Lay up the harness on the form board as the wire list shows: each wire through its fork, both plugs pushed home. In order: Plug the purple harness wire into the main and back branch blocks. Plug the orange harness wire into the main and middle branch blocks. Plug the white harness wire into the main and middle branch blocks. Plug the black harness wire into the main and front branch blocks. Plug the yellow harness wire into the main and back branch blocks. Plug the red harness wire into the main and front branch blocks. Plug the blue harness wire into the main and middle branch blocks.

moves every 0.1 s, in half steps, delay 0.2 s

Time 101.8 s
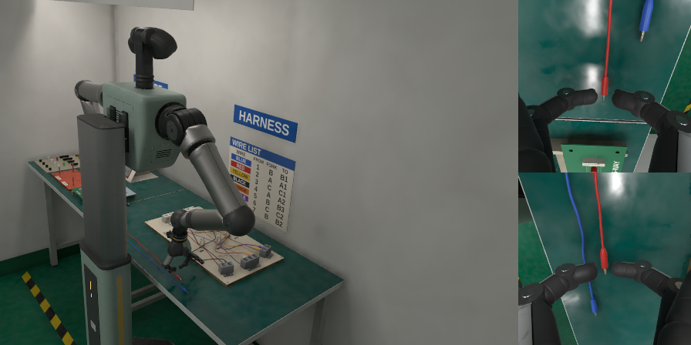C519 R440730595495600508574498568013t500484629i523601631m500515630r477602629e498636528 L332730713501600501426502433014t500517629i523400631m500485631r477398629e310583720

R499526498e492516520 L501526497
R501520497e499506512 L501518497
R501516497e502504508 L501514497
R501512497e501502506 L502510499500500500500i500498498
Rt500499501i500502498e501502506 L502508499
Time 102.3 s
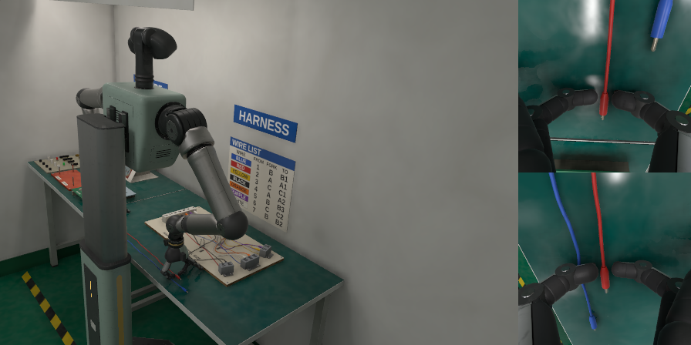C519 R439738596501600501573498568012t500485628i523601631m500515630r477602629e494643535 L332738713501600501427502432013t500516628i523400631m500485630r477398629e311592720

Rt500502500i500500499m500494498r500497502 Lt500497499i500500499m500506498r500503503
Rt500505498i500497502m500488495r500494505 Lt500494498i500503502m500511495r500506505
Rt500509497i500494505m500484492r500494505 Lt500491496i500506505m500515492
R504504500i500492507r500494505 L502502499t500492497i500508507m500512494r500506505
R502500499i500491507m500491496r500494505 L501500497t500493498i500509507r500506505
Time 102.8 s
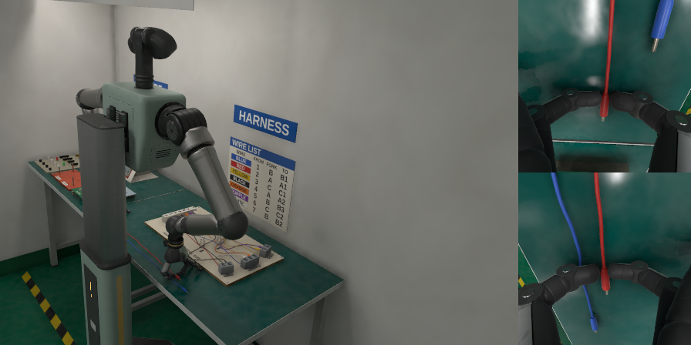C519 R439738596501600501573498568004t500487626i523600631m500508627r477600631e494643535 L332739713502600501427502432004t500513626i523400631m500491627r477399631e311593720

Rt500507498i500491507r500494505 L498498496t500493498m500510495r500506505
Rt500508498m500489495r500494505 Lt500492497i500508506m500512494r500506505
Rt500508497i500493505m500488494r500494505 Lr500506505
Rt500509496i500492506r500494505 Lt500492496m500514492r500506505
Rm500487492r500493505
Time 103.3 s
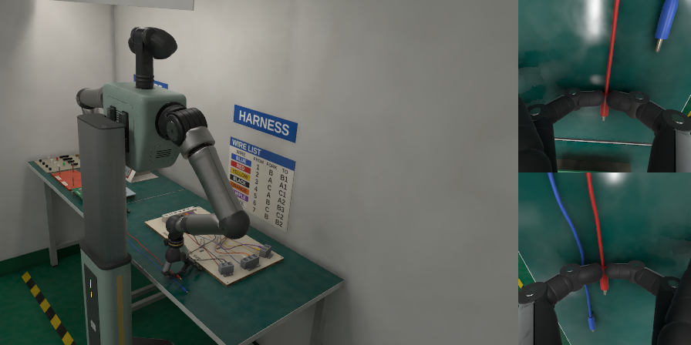C519 R440738596502600502574497568001t500489627i523597634m500508629r477596635e495643536 L332738714503600502427503432001t500511627i523403634m500492629r477402634e311592720

Lt500491495m500514491r500509506
hold
R498498492t500512493m500482488 L497496495496500502500t500488493m500519487r500507505
R503480492505500509500t500517489m500475480 L502478495495500498500t500483489m500526479
R506458494515500515500t500517488m500474479r500495504 L506456494493500495500t500483488i500506505m500526478r500507505
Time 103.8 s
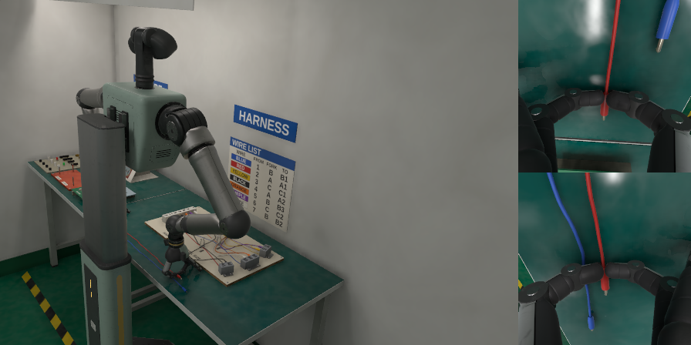C519 R440737597503600503573496568000t500490628i523595636m500508629r477595636e495643536 L333738714503600502427504432001t500511628i523404635m500492629r477404635e311592720

R512436498521502518500t500515490m500477483r500496503 L514434497491498491500t500484490i500505503m500524482r500507504
R519422497526504520500t500511493i500498501m500481488 L520420499489498488500t500488493i500505503m500520487r500507504
R527416499529504521500t500509495m500485491r500499500 L527416499490498485500t500491495m500515491r500507504
R539422502525502518500t500507497i500502499m500488494r500502498 L540424499493498486500t500489494i500499499m500517489r500506503e489434488
R565440504519502510500t500505498i500502498m500492496r500505496 L564440500495498487500t500490494m500515490r500505503e492460489
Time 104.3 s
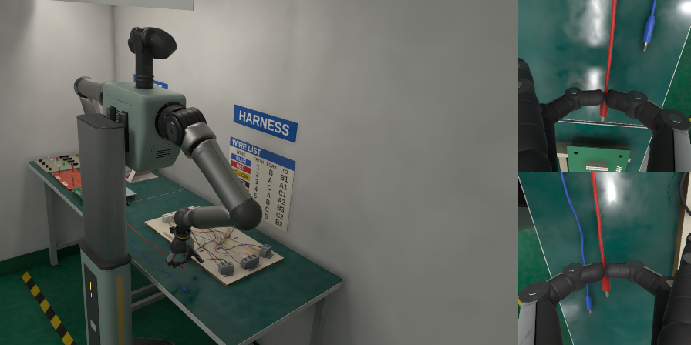C519 R443722596489597519575495566000t500491628i523588641m500508630r477588641e503630527 L336723714511599495428504431000t500510628i523416643m500492630r477415642e310579720

R586466504510502502500t500505497i500503498m500491495r500508494 L584464501497500490500i500494497m500516490
R598486505503500496500t500506496i500503498m500490494r500510493 L592484499t500491495m500514491r500502501
R604496504497500495500t500507496i500500499m500489493 L599494500501500497500r500500499
R601502503496500493500i500499500m500488493r500505496 L598500501r500499499
R601502503495500491500t500508495i500498501m500488492r500502499 L596500501503498496500i500501500r500500499
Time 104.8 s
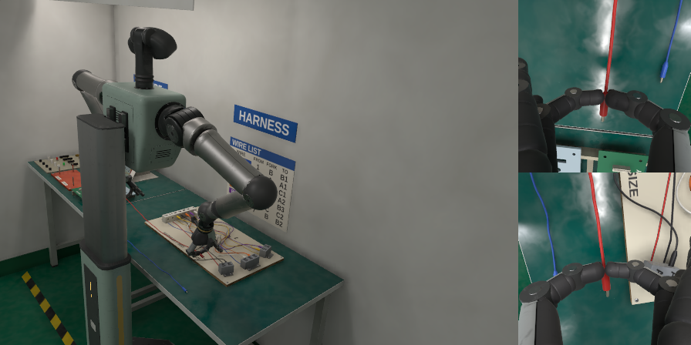C519 R464711598485594530576491565000t500491629i523591638m500508631r477590639e512607518 L357711714519598492429508430000t500510629i523414642m500492630r477420645e309571719

R601500503495500491500i500493504m500487492r500499500 L598498501r500502501
R598500501495500491500m500486491 L595498500504500498500
R600500501495500491500t500509495i500493504r500499501 L599498500504500498500i500504502
R597506503495500491500i500494503r500494504 L593504501504500498500
R582520502495500491500 L578518502i500505502
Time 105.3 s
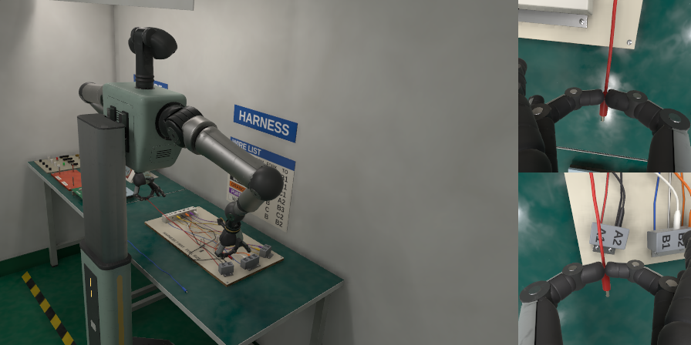C519 R491711599492596526575489565000t500491629i523584642m500508630r477590639e515600518 L384711714522597494430511430000t500510629i523415642m500492631r477422645e313586723

R559534501i500496502r500496502 L556534500501500497500
R529544498e507518517 L527544499i500503501
R507548496501500497500i500498501r500499500 L506548499i500503501
R497548499m500485491r500496502 L498548496
R494536501 L500536496502500499500
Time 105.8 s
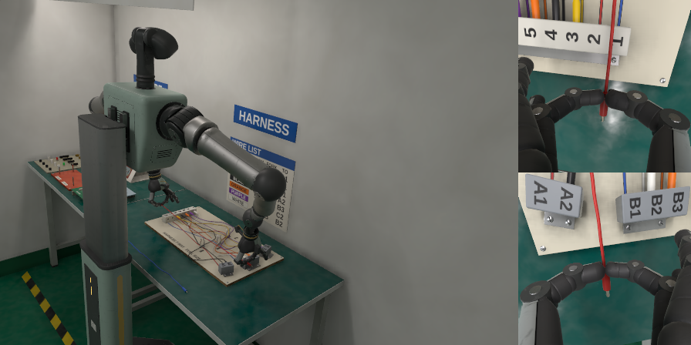C519 R508720599496597524575487565000t500491629i523579645m500508631r477585642e517602522 L399719715523597495430513430000t500510629i523420644m500492631r477422645e322602726

R489510510503500496500r500495502 L506510490503500496500
R486488512504500495500 L510486485505500493500
R483474511510500493500 L511474483510500488500
R478470514513502491500t500509494r500498501 L515472481512500485500
R466476522512508489500 L526478473514500484500
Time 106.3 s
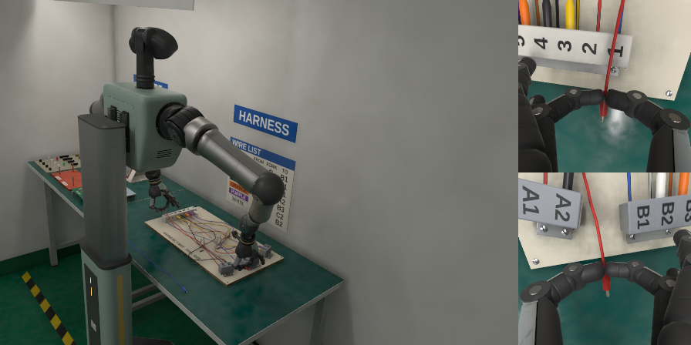C519 R506724602499596526574483565000t500491629i523578645m500508631r477580644e517606524 L401723712527596498430518430000t500510629i523422645m500492631r477422645e323606725

R448486534510516488500 L541486467514500484500
R433496544508522489500 L555494462511500487500
R424504549505526488500t500510494m500484490 L560502459511500490500
R421506548505526488500t500509494m500485490 L561506457511500490500e531556490
R425510542504524491500t500510493m500483489 L555512459511500492500
